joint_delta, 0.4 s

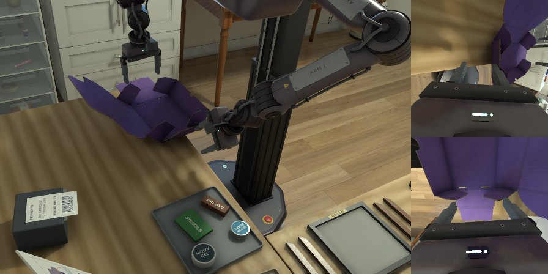R joints 80 38 -109 112 -70 -15 66, 362 -132 910, -3 -1 -100, 99 12 -3, 109. L joints -30 81 -20 117 -21 5 101, 320 234 883, 28 -59 -76, -7 -80 60, 60. Torso joints 843. Base. Camera 788 1008 1623, -41 -66 -63, -88 48 7

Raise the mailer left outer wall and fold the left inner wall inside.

R490490499483504502504500 L501499500499499500499500 B500500500
